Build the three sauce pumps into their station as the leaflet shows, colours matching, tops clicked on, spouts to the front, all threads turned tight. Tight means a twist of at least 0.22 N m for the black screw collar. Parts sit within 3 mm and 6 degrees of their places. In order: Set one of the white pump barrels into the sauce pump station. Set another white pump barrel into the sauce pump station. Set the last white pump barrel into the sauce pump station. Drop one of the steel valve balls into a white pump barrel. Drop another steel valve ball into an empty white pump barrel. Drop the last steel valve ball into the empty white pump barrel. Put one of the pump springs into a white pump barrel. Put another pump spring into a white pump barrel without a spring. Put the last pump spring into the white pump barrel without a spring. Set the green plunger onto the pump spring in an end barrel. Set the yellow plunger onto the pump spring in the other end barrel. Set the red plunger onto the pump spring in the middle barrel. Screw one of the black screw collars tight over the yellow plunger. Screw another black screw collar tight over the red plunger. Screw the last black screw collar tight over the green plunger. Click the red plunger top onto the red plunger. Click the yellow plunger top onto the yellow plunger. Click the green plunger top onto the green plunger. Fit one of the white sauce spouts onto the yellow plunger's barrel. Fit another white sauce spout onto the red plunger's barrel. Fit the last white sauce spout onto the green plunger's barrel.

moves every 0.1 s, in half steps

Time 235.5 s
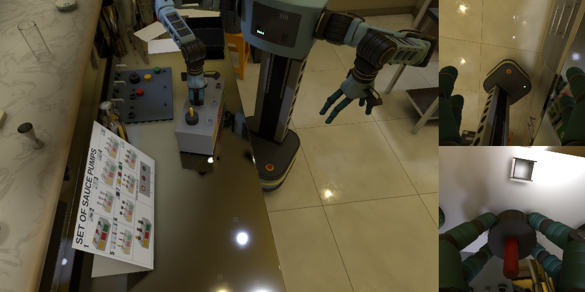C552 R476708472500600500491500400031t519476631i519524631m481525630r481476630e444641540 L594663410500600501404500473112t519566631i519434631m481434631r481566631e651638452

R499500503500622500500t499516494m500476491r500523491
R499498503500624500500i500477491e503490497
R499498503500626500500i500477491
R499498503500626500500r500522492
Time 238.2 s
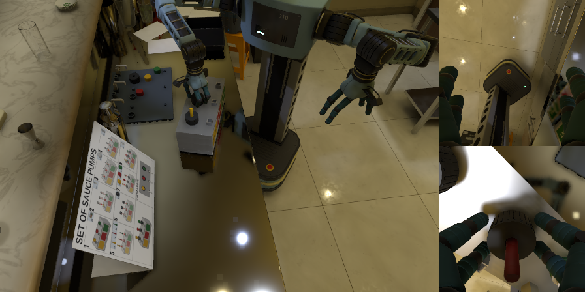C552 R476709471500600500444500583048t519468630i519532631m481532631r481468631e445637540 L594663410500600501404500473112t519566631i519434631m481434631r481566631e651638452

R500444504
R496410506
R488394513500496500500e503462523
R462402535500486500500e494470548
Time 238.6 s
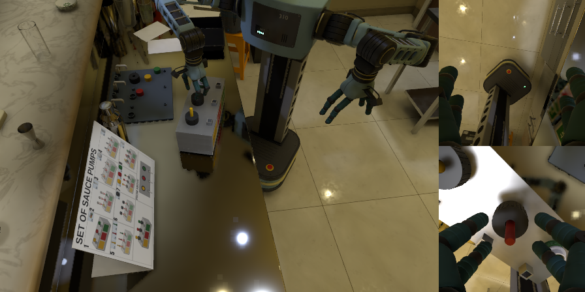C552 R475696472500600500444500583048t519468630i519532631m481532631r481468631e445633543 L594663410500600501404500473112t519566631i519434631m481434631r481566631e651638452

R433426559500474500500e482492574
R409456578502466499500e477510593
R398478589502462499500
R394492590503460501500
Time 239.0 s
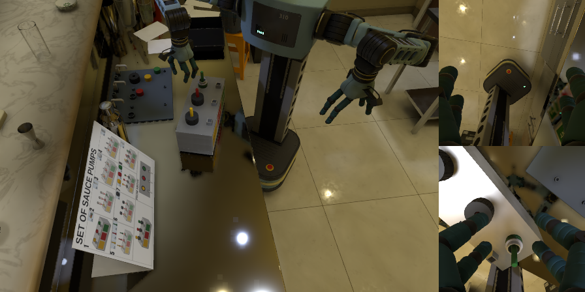C552 R462686483501600499430501571048t519468630i519532631m481532631r481468631e441633558 L594663410500600501404500473112t519566631i519434631m481434631r481566631e651638452

R395500592501460502500
R396506590501460502500
R396510590503460501500
R396516590503460501500
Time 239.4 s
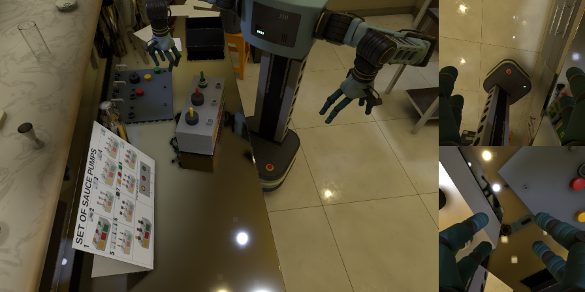C552 R443686499501600499415501552048t519468630i519532631m481532631r481468631e440641575 L594663410500600501404500473112t519566631i519434631m481434631r481566631e651638452

R397522591503462501500
R397526591501462502500
R398532589501462502500
R400536588502462504500
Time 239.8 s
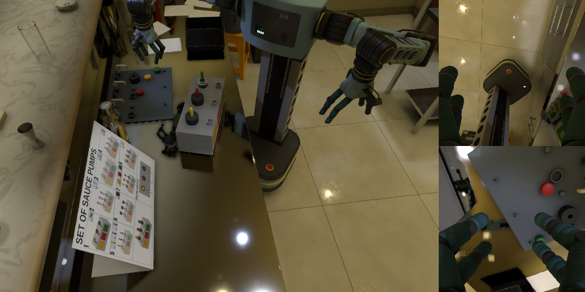C552 R425690514501600499405502531048t519468630i519532631m481532631r481468631e442648588 L594663410500600501404500473112t519566631i519434631m481434631r481566631e651638452

R401542585502462504500
R405550584501462502500
R406558581501464502500
R411570579501466502500
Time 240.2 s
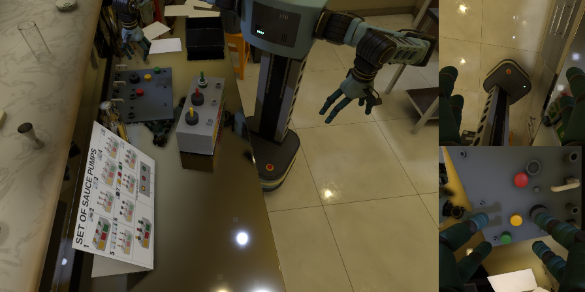C552 R408698528501600499400501509048t519468630i519532631m481532631r481468631e445653595 L594663410500600500404500473112t519566631i519434631m481434631r481566631e651638452

R417580572502468504500
R432594562502474504500
R449602549502480504500
R467594531501488502500
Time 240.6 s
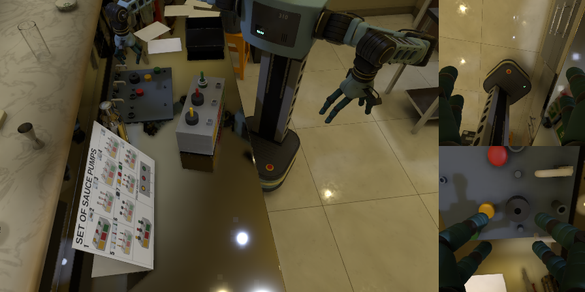C552 R395714539501600500400501493048t519468630i519532631m481532631r481468631e446654596 L594663410500600500404500473112t519566631i519434631m481434631r481566631e651638452

R483576518
R495546509
hold
R503506501499498503500
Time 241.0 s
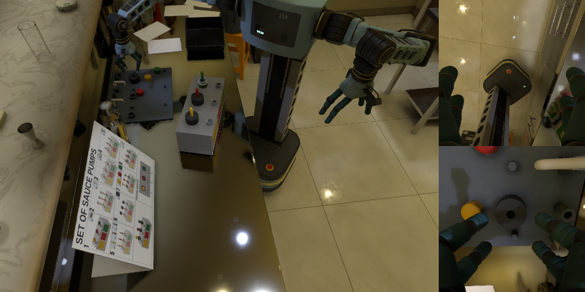C552 R393724541501600500400501490048t519468630i519532631m481532631r481468631e445655595 L594663410500600500404500473112t519566631i519434631m481434631r481566631e651638452

R503500501
hold
R503502501
R504518498
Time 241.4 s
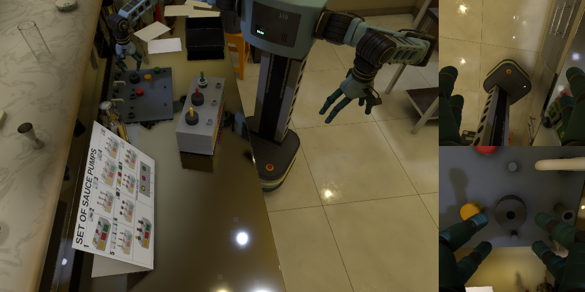C552 R393724541500600500401500489048t519468630i519532631m481532631r481468631e446655595 L594663410500600500404500473112t519566631i519434631m481434631r481566631e651638452

R506538498
R505558496
R504566498
R503558501
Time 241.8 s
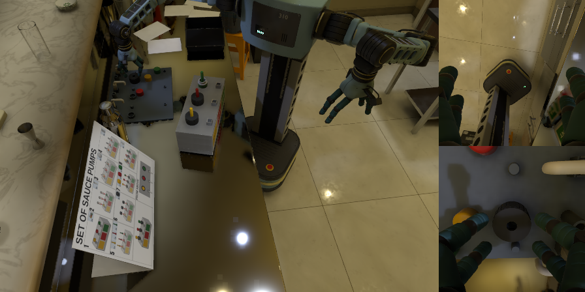C552 R394733540501600500401501489048t519468630i519532631m481532631r481468631e444655593 L594663410500600500404500473112t519566631i519434631m481434631r481566631e651638452

R503542501
R503522501
hold
hold
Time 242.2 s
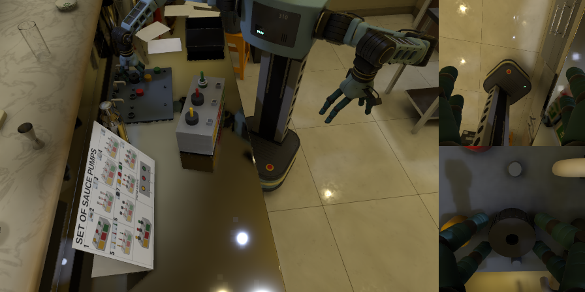C552 R394739540500600500401500489048t519468630i519532631m481532631r481468631e444655591 L594663410500600500404500473112t519566631i519434631m481434631r481566631e651638452

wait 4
R502498499
hold
hold
R503498501
hold
hold
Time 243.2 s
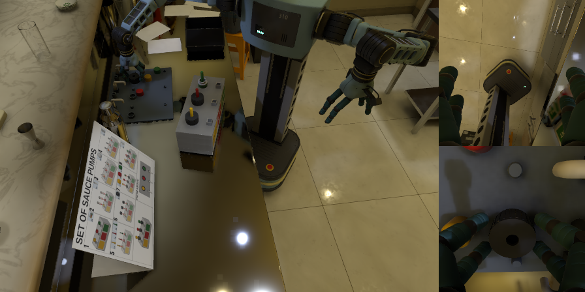C552 R394739540500600500401500489048t519468630i519532631m481532631r481468631e444655591 L594663410500600500404500473112t519566631i519434631m481434631r481566631e651638452

Rt500504501i500495501m500495501r500505501
hold
Rt500505500i500495500m500495500
Rt499505500i500495500m500495500r500505500
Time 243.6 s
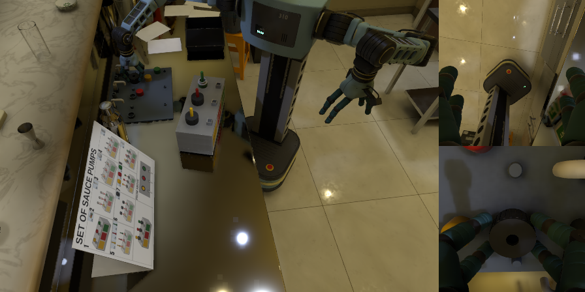C552 R394739540500600500401500489039t519472631i519527631m481528631r481472631e444655591 L594663410500600500404500473112t519566631i519434631m481434631r481566631e651638452

Rt499505500i500495500m500495500r500505500
Rt500506498i500489497m500489497r500511497
Rt500514495i500477492m500477492r500523492
Rt500516494i500474489m500473489r500526489
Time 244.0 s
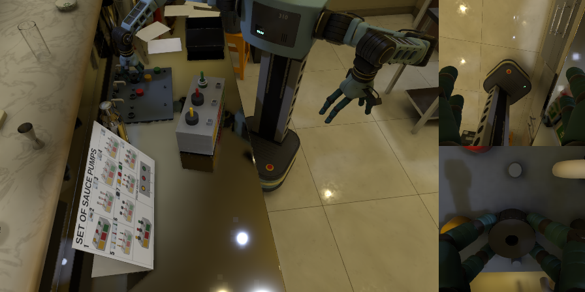C552 R394739540500600500401500489030t519477630i519523631m481524631r481477631e444655591 L594663410500600500404500473112t519566631i519434631m481434631r481566631e651638452

R503484501t500514496i500477491m500475491r500524491
R503460501m500476491
R510428498500498500500
R520400492500494500500
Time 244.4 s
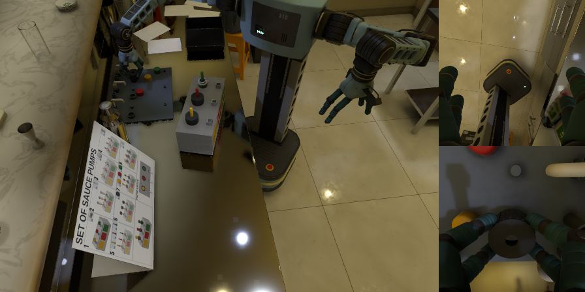C552 R395731540500600499401500488029t519477630i519523630m481524631r481477630e445655594 L594663410500600500404500473112t519566631i519434631m481434631r481566631e651638452

R536386483500486500500i500476491m500475491r500524491
R554386474502476499500
R571396467502470499500i500478491m500476491r500523491
R586406461502464499500
